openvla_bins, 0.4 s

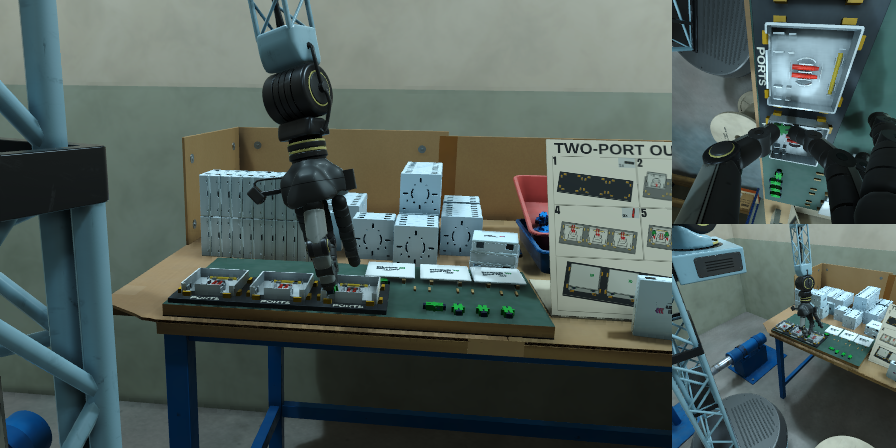R -11 75 934, 17 98 3, 12 -5 99, 10, tips 0 -18 176, 30 112 166, 0 16 179, -30 113 167. Base. Camera 339, 1 -98 -21

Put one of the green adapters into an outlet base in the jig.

131 130 129 132 127 153 0 128 128 128 128 128 128 128 128 128 128 128 128 128 128 128
